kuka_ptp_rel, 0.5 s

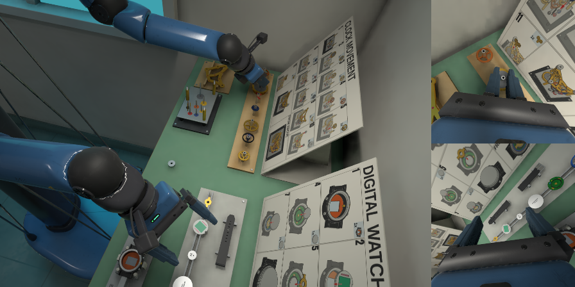R joints 20 -13 119 0 -66 -142, 468 -355 986, 60 -22 -77, -71 -59 -39, 94. L joints -13 27 56 -33 -52 -127, 705 173 912, 60 30 -74, 46 -89 0, 18. Torso joints 802. Base. Camera 478 -520 1520, 8 58 -81, 100 -6 5

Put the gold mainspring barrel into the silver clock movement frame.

L: PTP_REL {A1 0.00, A2 -0.05, A3 0.11, A4 0.01, A5 -0.04, A6 -0.03}
L: GRIP(0.0)
